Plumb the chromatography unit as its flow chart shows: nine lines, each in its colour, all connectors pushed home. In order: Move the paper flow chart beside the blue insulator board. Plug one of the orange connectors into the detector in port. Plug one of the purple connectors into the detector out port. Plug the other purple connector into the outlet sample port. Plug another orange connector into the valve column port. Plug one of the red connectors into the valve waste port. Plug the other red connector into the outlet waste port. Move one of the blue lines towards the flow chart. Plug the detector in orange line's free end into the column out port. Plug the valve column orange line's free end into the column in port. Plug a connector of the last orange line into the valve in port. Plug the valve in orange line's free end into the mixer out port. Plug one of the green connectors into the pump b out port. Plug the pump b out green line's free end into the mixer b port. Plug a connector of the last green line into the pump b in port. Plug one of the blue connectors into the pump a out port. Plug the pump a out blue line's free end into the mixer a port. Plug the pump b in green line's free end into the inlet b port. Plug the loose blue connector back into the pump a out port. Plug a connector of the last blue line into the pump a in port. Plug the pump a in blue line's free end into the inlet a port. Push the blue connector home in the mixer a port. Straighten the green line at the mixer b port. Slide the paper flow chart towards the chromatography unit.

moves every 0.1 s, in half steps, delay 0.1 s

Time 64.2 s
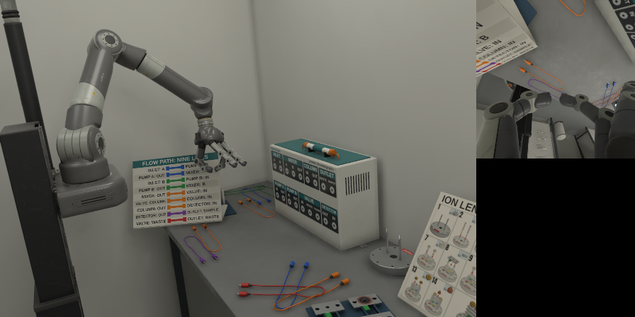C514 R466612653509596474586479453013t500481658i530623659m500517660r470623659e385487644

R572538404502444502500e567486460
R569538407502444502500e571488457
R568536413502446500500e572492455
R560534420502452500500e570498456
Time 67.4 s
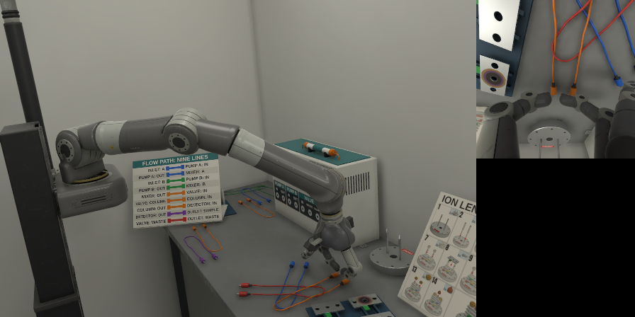C514 R556659532511598515451493587013t500481658i530622659m500517660r470622659e461549539

hold
hold
R498506500500496500500
R496514499500492500500
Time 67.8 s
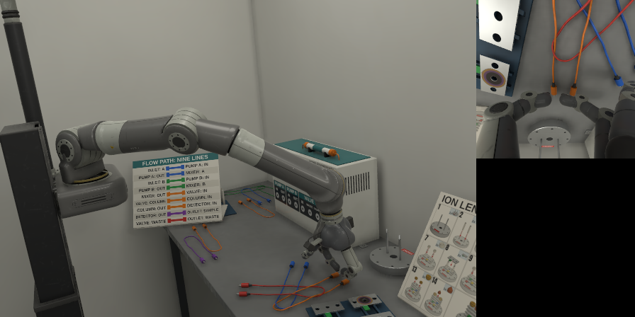C514 R556659533511598514451493587013t500481658i530622659m500517660r470622659e461549539

R494524499500490500500
R496530499500490498500
R496532499
R498530498500498500500
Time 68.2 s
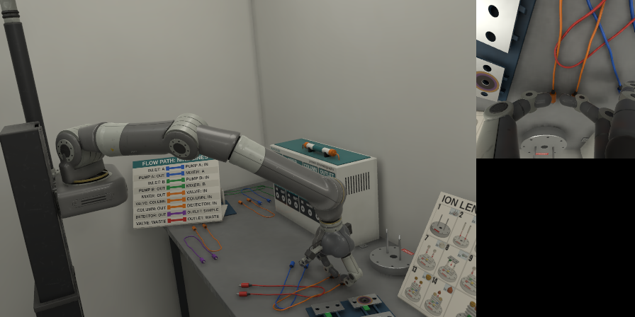C514 R555665532511598515445493583013t500481658i530622659m500517660r470622659e461553539

R500524500
R500518502
hold
hold
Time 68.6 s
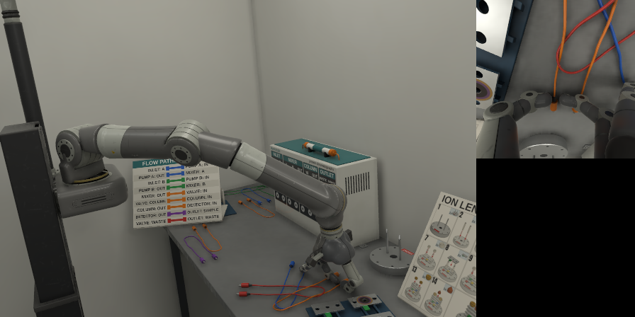C514 R555669532511598515445493583012t500481657i530622659m500517660r470622659e461557539

Rt500503501i500502498m500496500r500502498
Rt500504501m500495500
Rm500495500
Rt500504500m500495500r500503497
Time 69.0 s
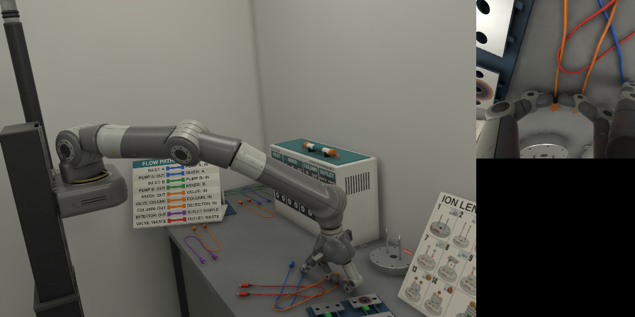C514 R555669532511598515445493583006t500484658i530622660m500513660r470622660e461557539

Rt500504500m500495500
Rt500498500m500495500
Rt500501499i500502498m500496497r500503497
Rt500503499i500499500m500494497r500500499
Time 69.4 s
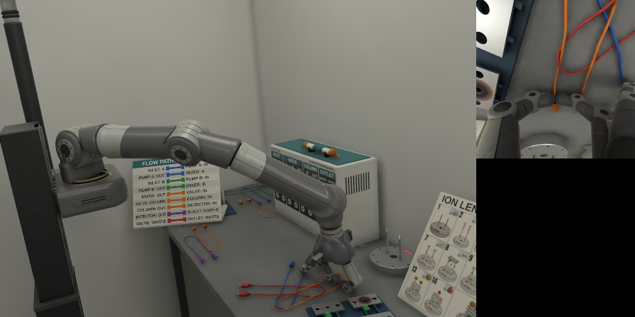C514 R555669532511598515445493583001t500485658i530621660m500509661r470621660e461557539

R500504500i500499501r500499501
Rt500503499i500499501r500499501
Ri500499501
Rt500503499
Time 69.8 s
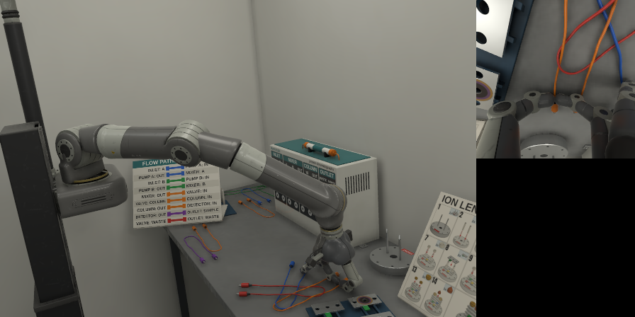C514 R555669532511598515445493583000t500486657i530620662m500509660r470618663e461557539

Rr500499500
hold
R500502502
R500494502r500495503
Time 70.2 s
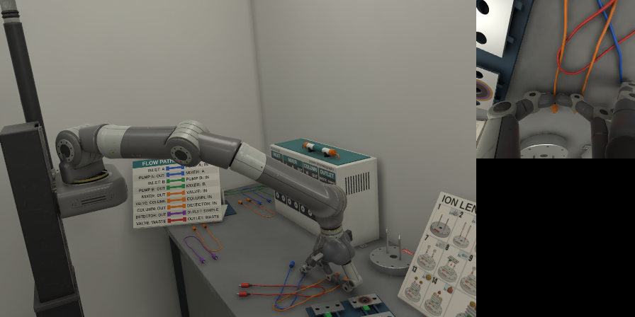C514 R555669532511598515445493583000t500486657i530619662m500509660r470617663e461557539

R499480506
R498464512m500495497
R495450524496500499500t500504498i500497502m500494497r500496503
R491444549494500499500i500495504m500495497r500494504
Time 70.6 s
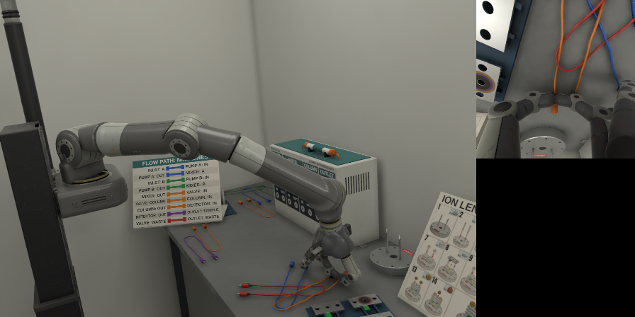C514 R555664534511598515445493583000t500487658i530618663m500508660r470612666e461553539

R487446577492502498500i500494504r500493505
R485460601488504498500i500493505r500492505
R483474609485504495500m500494497r500492505
R487486599481504494500t500504498i500493504m500493496r500493504
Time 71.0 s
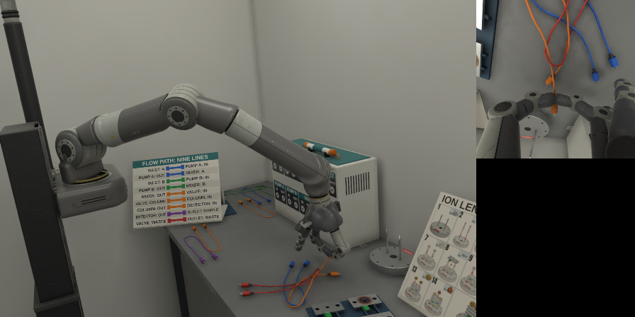C514 R552654552513599507446501584000t500487658i530611668m500508660r470604672e460533546

R485490589478506496500t500505497i500495503m500492495r500494503
R476488595476508495500t500506497i500495503m500491495
R470486604474508495500i500495503m500489494r500497501
R473486607474508495500t500507496m500489493r500497501
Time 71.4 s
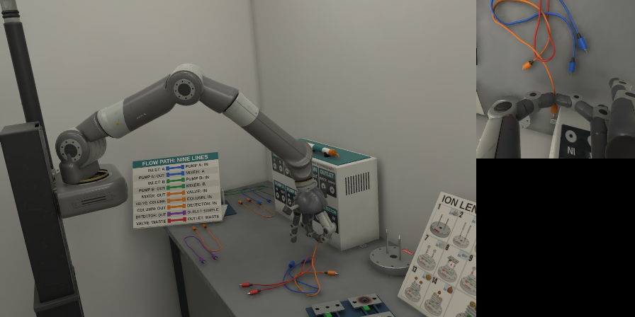C514 R548651573518598490451518585000t500487658i530604672m500508660r470597675e461520567

R484492595476508495500
R502502555482506497500
R517508518488504498500
R525510488
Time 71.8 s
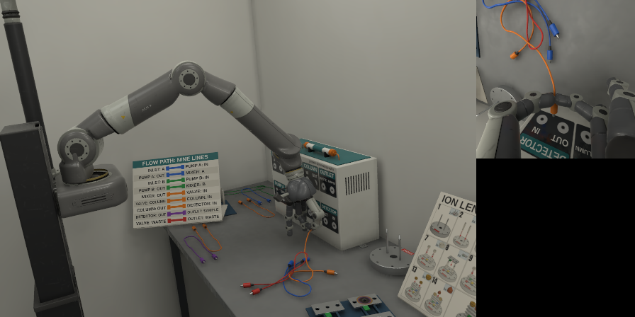C514 R546650589520594474456532584000t500487658i530601674m500508660r470595676e460517592

R528510479498502500500t500505497i500499500m500492495
R522508482t500503498m500495497
R515506487r500501500
Ri500498501r500502499
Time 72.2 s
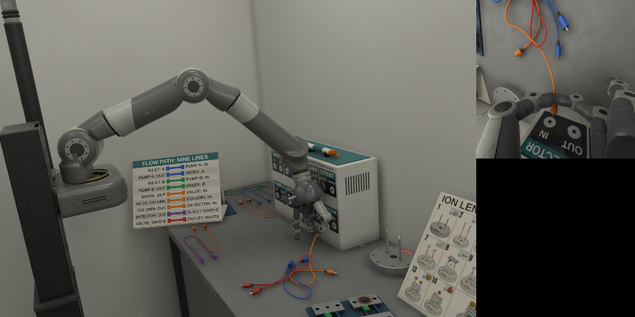C514 R551652585520594472457534584000t500487658i530600674m500508660r470595676e462523593

hold
hold
hold
hold
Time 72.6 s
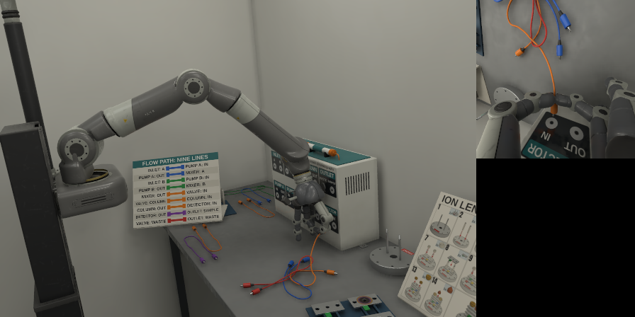C514 R551653584520594472457534584000t500487658i530598675m500508660r470596675e463524592

R506494499
R512490500
R514494503
R513500505
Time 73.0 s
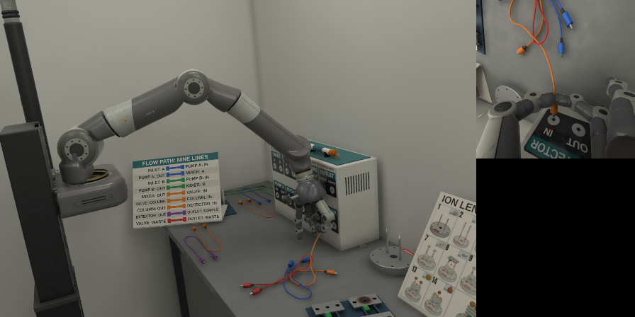C514 R553651585520594472457534584000t500487658i530598675m500508660r470597675e463524592

R510504502
R510504502
R508502502
R506500503
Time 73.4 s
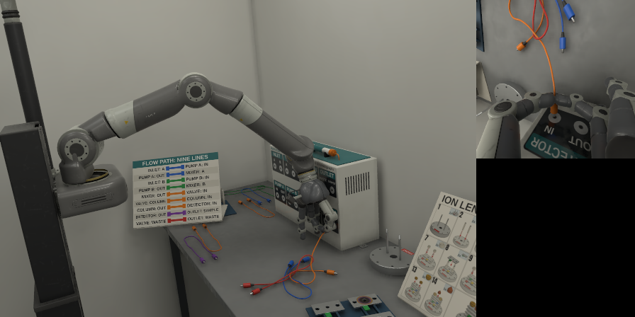C514 R556652585520594472457534584000t500487658i530598675m500508660r470597675e464527592

R502498502501498496500
R501496504503494493500i500499500m500494496
R499492504504492491500m500495497r500499500
R497490506506492489500i500499500
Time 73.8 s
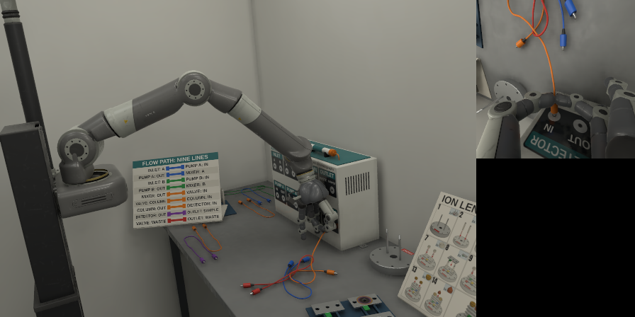C514 R556652585525594475456534583000t500487658i530597675m500508660r470597675e463525592

R497490506506492491500t500504498i500499500m500493496
R497492506503494493500t500505497m500492495r500500501
Rt500506496i500499501m500490494
Rt500507496m500489494r500499501
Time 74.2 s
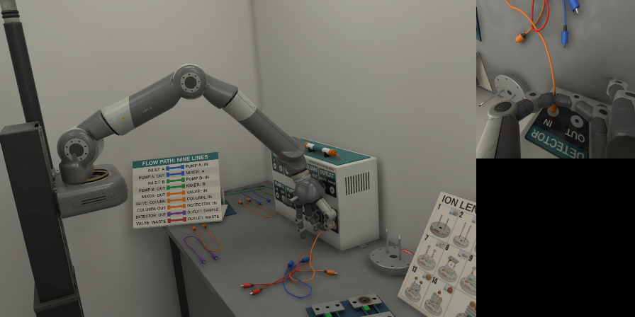C514 R555650586532592479455534582000t500486658i530596676m500508660r470596676e461520591

R502498502t500508495m500488493
Ri500499500
Rt500510494i500501499m500485491r500501499
R503500505502498500500t500517489i500504498m500476482r500504498
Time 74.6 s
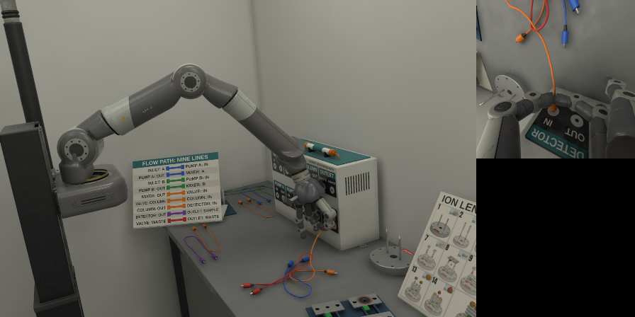C514 R555650586532592479455534582000t500486658i530595676m500508660r470595676e461519591

R505500505t500522485i500503499m500469474r500503498
R507498505500496500500t500522484i500501500m500468474r500501500
R511496508498494500500i500498501r500498501
R512496511t500522484m500467473
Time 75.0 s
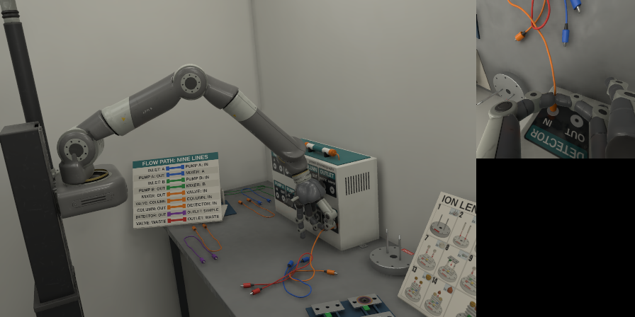C514 R556650587531593480453534581000t500487659i530598675m500508661r470598675e461520590

R514496511500498500500i500498501r500498501
R516496511
R518496512
R518496514
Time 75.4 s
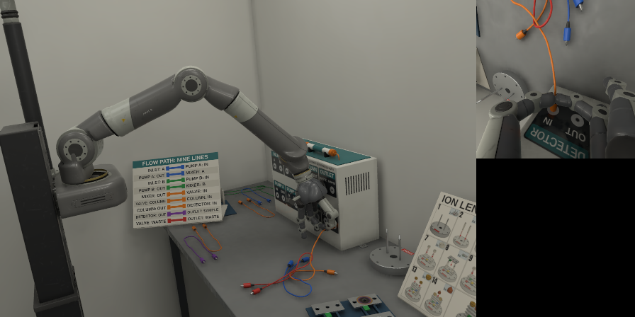C514 R557650587531593479452534581000t500488659i530596676m500508661r470596676e462522590

hold
R518496514
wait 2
R509498508
R502500502i500499500m500467473
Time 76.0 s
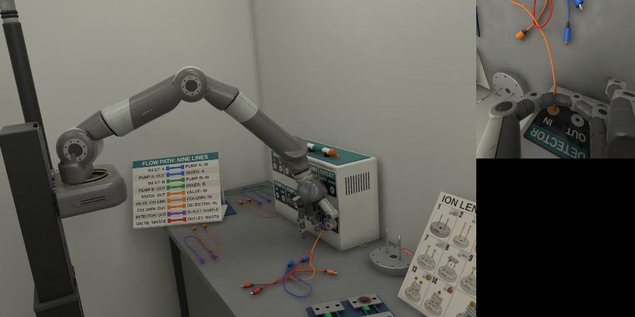C514 R557650587531593479452534581000t500488659i530596676m500508661r470595676e462522590

R500500502t500515488i500507496m500475481r500507496
R500500502500498500500t500503496i500517491m500493493r500517491
Rt500494500i500522487m500507499r500522486
Rt500493500i500516489m500510500r500520486
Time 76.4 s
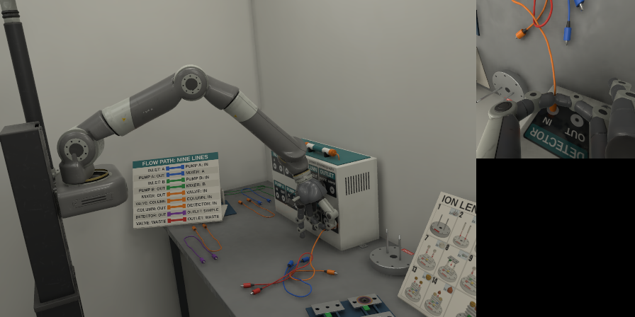C514 R557651587532593480451534580000t500487658i530608670m500508660r470607670e462521590

R502498502t500493500i500508493m500511501r500513490
Rt500494500i500505496m500505501r500508493
Rt500497500
R498500500t500500499i500506495m500499500r500502498
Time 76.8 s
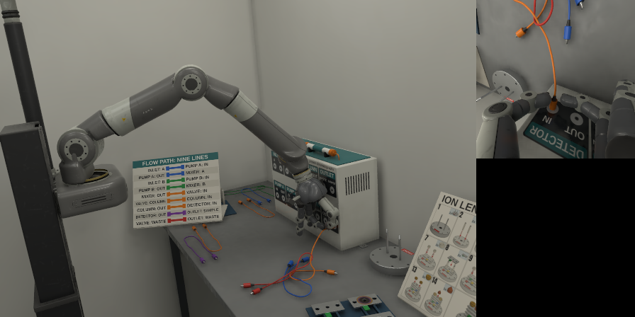C514 R557650587532593480451534580015t500480658i530617664m500518660r470623658e462521590

R491494502t500501500i500505496
R485488505500502500500i500505496
R468478510502508502500
R445472512504518503500e473452521
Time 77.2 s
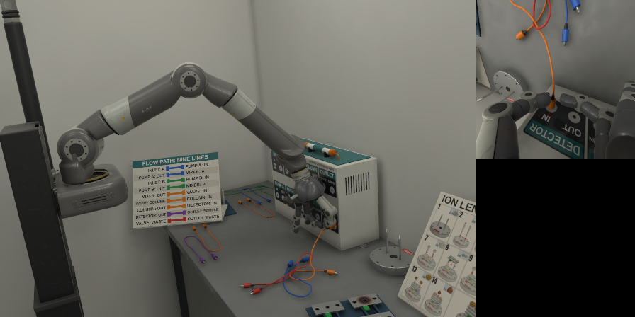C514 R554648588531593480452534581014t500480658i530623659m500517660r470625657e461519590

R418472511507532503500i500502498e464442530
R396478510511548504500e460440527
R385490506513560505500i500503497e461446521
R382502502515566505500e464454517
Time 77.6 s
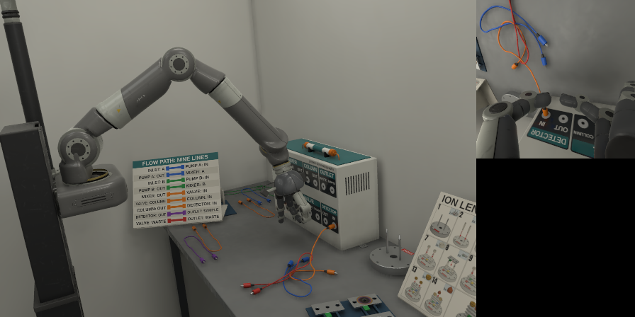C514 R535643590524595479477527594014t500480658i530622659m500517660r470625657e453507595

R380512501518570503500e466462516
R381514504516570499500
R380514509515564499500
R379514513515560497500
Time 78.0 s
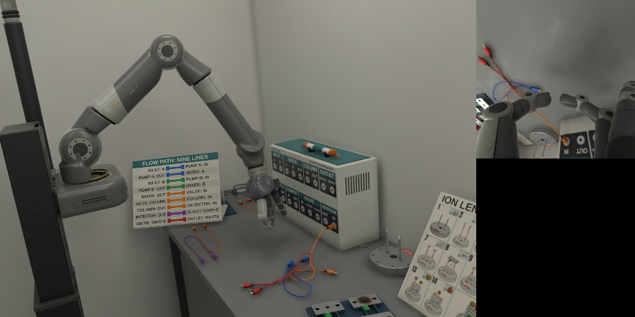C514 R508645591514597482528514595014t500480658i530622659m500517660r470625657e445497600

R379514513513560494500
R380512511513562494500
R382516512512564492500
R386522509510562492500
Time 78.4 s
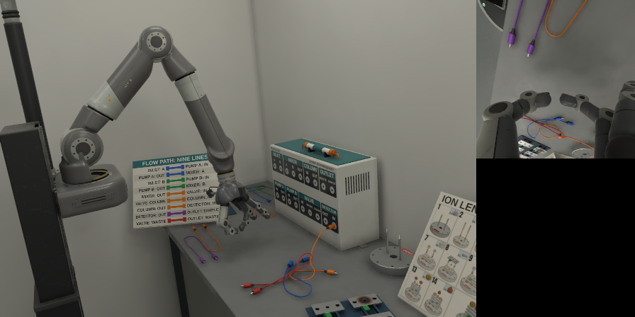C514 R481648594511598487569502572014t500480658i530622659m500517660r470625657e436490606

R405530506508550491500
R430534505505538493500
R459534502503524496500
R480528500500512500500
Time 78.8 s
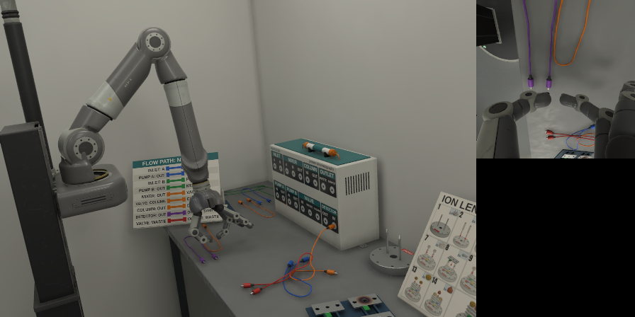C514 R462655596513598487590493543014t500480658i530622659m500517660r470625657e433490613

R492520500500504500500
R498512502
R498506500
hold
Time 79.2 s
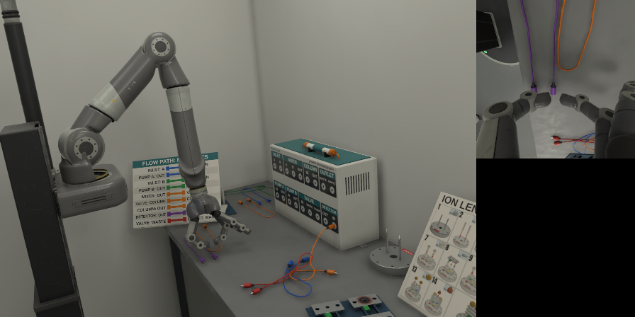C514 R461659596514598487591493540014t500480658i530622659m500517660r470625657e436494616

R502500500
hold
R500500500
R500506502
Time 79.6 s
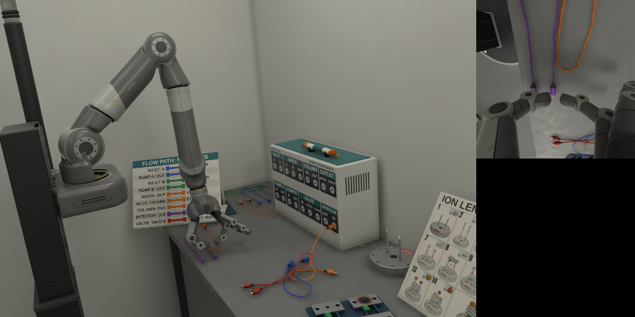C514 R461659596513598487591493540014t500480658i530622659m500517660r470625657e436494616

R497514504
R499522506
R499530506
R498532502
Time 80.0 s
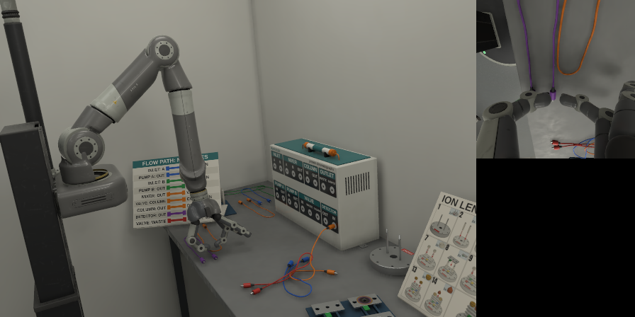C514 R461663597513598487591493541014t500480658i530622659m500517660r470625657e438497617

R500530500
R500524500
R498516500
R498508500
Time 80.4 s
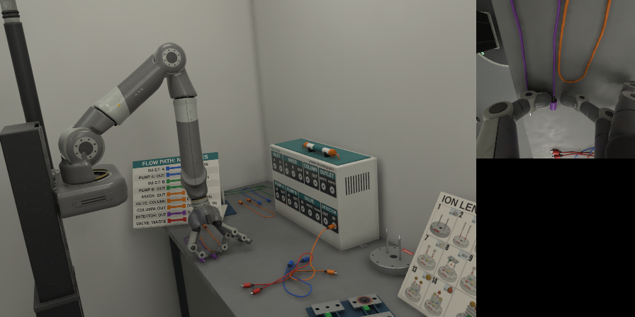C514 R461669597513598487591493540013t500480658i530622659m500517660r470625657e442503619

hold
Rt500503501i500502498m500496500
Rt500504501m500495500
Rt500504501m500495500
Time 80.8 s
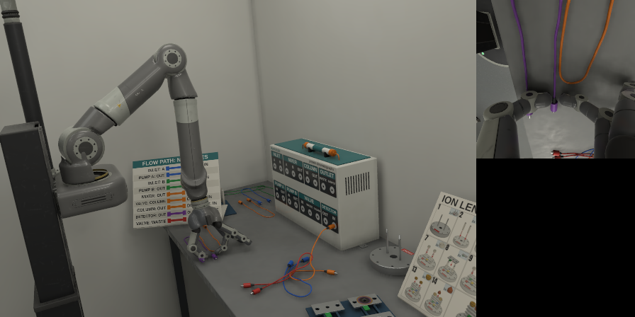C514 R460669597513598487591493540010t500482657i530622660m500515660r470625657e443504619

Rt500504501i500503497m500495500
Rm500495500
Rt500503501m500495500
Rt500500499m500497499
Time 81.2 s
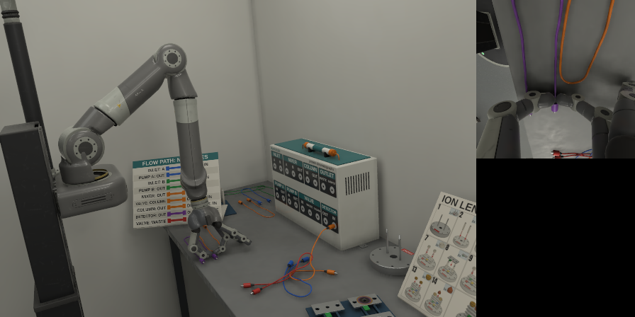C514 R460669597513598487591493540001t500486658i530621660m500510661r470625657e443504619

Rt500502499i500501499m500494497r500496504
Rt500503499i500499500r500494505
Rt500503499i500499501r500493506
Rr500494505
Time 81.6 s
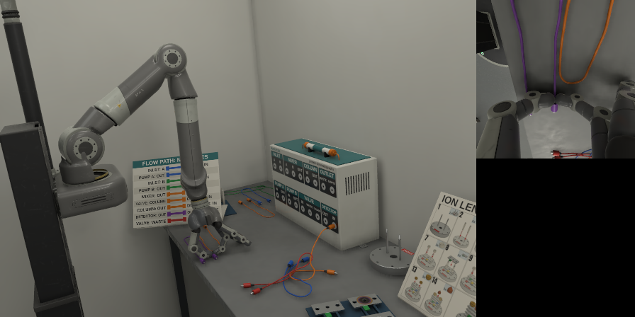C514 R460669597513598487591493540000t500486657i530617663m500509660r470620661e443504619

Ri500501499r500494505
hold
hold
R502498500i500498501r500499500
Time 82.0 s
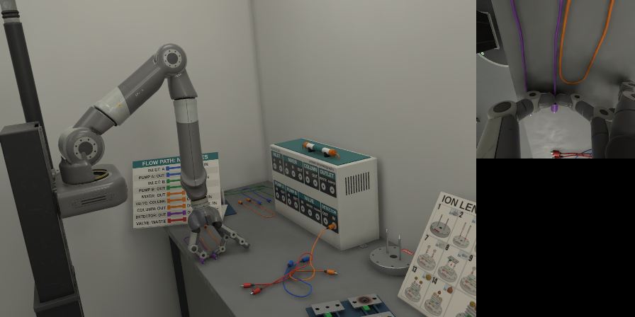C514 R460669597513598487591493540000t500486657i530617663m500509660r470614666e443504619

R502492500502498502500i500497502r500501499
R500480500i500496503r500499500
R498468498504500503500i500494504r500497502
R498456498505498505500i500493504r500494504
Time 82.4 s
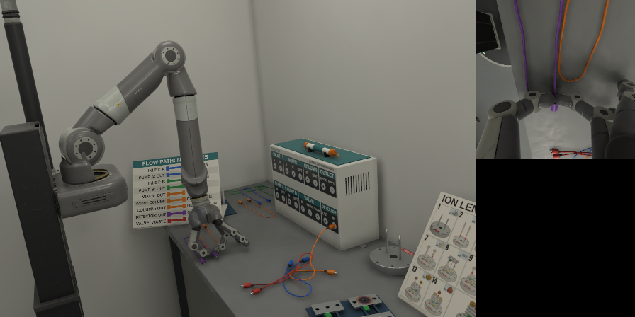C514 R461666597512599488591494541000t500486657i530614665m500509660r470613666e442501617

R499446496505496505500i500493504r500492505
R497436495505490507500i500494504
R495426495506486509500i500497502r500497502
R495414493506482511500i500500501r500501500
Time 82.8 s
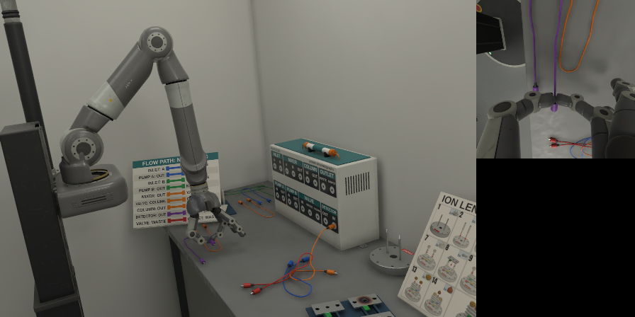C514 R460653597508599493589496546000t500486657i530606671m500509660r470605671e436490607

R494404491505476517500i500503498r500503498
R492392490504472521500i500504498r500503498
R492382490504472523500i500504497r500504497
R490374488503472527500
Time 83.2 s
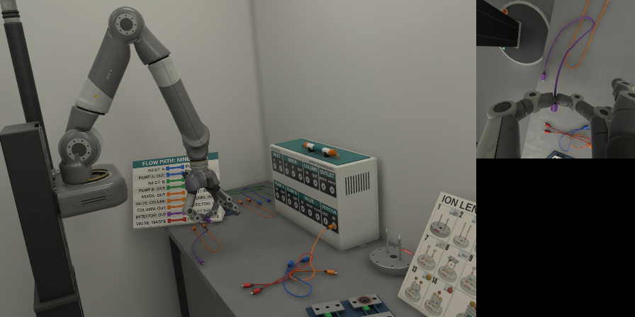C514 R458631595497600497578504562000t500486657i530609669m500509660r470608669e420475591

R492370486505472529500r500503498
R499370482505472527500
R504370478505470527500
R508368479507470528500
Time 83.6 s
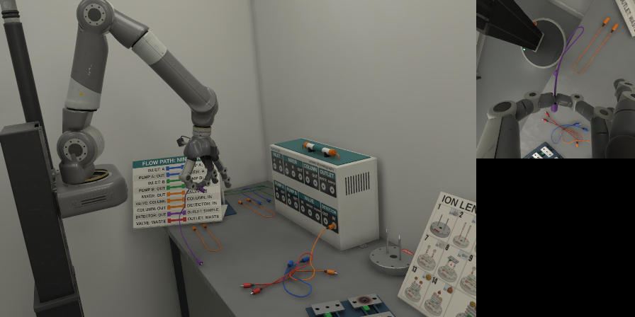C514 R456602591479598497561515578000t500486657i530611668m500509660r470611667e402466583

R512368482507472526500
R513370486508474522500
R511374494509474518500
R509382506510472514500
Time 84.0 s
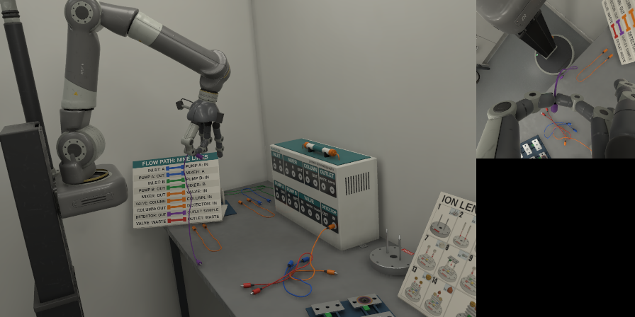C514 R458573587465594497540518590000t500486657i530611668m500509660r470611667e395464581

R509396518508472510500
R514412531507472505500
R519426540507472503500
R525442550506470499500t500503498m500495497
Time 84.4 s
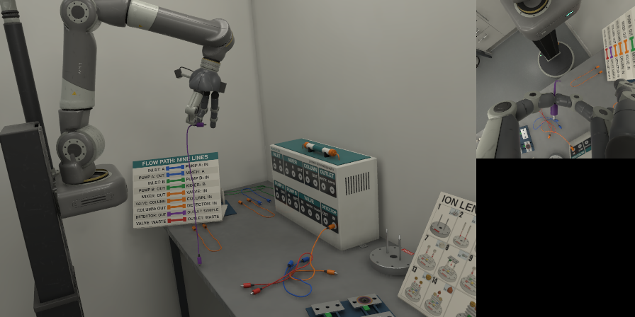C514 R460551591462592495519513597000t500487657i530611668m500508660r470611667e392463581

R531458559505470497500t500504498i500498501m500494496r500498501
R534472566507470495500i500496502m500493496r500496503
R533484570508472491500t500505498i500495503r500495503
R533496570508472489500i500495503m500492495r500494503
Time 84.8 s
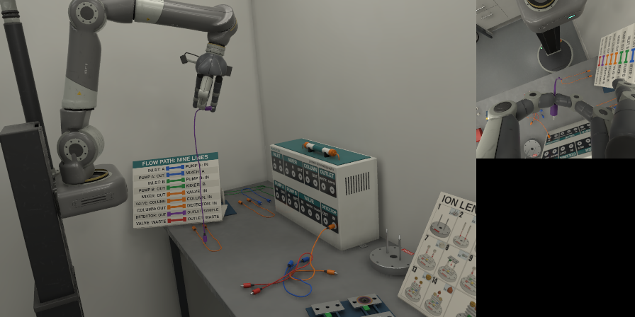C514 R467543604466594491496508600000t500487657i530608669m500508660r470609669e395464583

R533506570509470487500t500506497i500495503m500491495r500495503
R533516570511470486500i500495503m500490494r500495503
R532522565511472484500i500494503m500489494r500494503
R527522558511474484500t500507496i500494503r500494503
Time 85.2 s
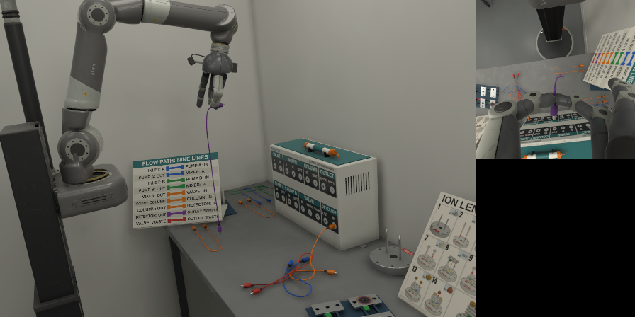C514 R475545620477597491475503597000t500487658i530602672m500508660r470602673e400466586

R523520549511476484500i500495503r500495503
R519518540509480483500
R512514531509484485500
R508508520509490487500i500498501m500488493r500498501
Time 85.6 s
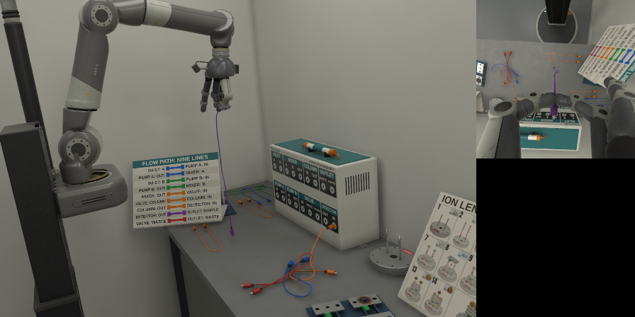C514 R480549630490599495459500591000t500487658i530597676m500508660r470597676e401466588

R506504511506494489500
R503502505503496493500
Rt500505497i500498500m500492495r500499500
Rt500503498i500499500m500495497
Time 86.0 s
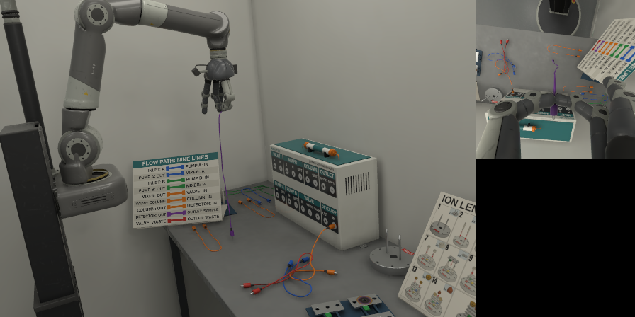C514 R481550633496600498454500589000t500487658i530595676m500508660r470596676e398465588

Ri500501499r500500499
Ri500503499r500502499
hold
hold
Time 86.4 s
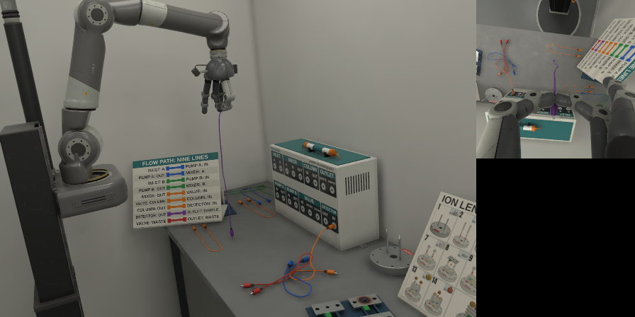C514 R481550633496600498454500589000t500487658i530596676m500508660r470596676e398465588

hold
R500500498
R505508493
R512520488
